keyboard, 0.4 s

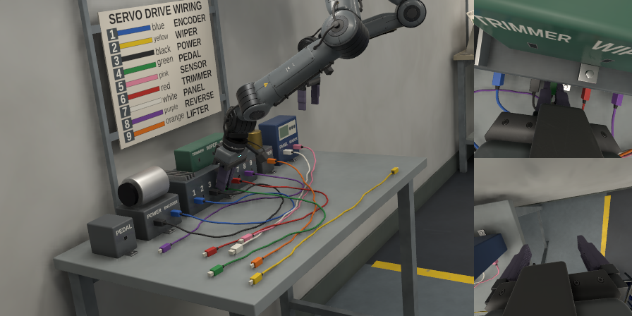R 212 453 2281, -8 100 4, 54 1 84, 94. L -101 539 1695, -34 91 23, 56 0 83, 13. Base. Camera 1411, -3 27 96, 99 11 0

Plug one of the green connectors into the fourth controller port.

L> z15
